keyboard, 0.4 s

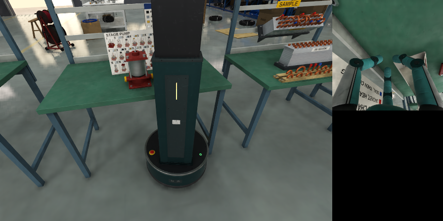R 100 385 1447, -21 98 5, -67 -11 -74, 28, tips 0 -22 152, 19 11 152, -20 11 153. Base. Camera 1328, -2 62 79, 100 3 0

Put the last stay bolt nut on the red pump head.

> f35
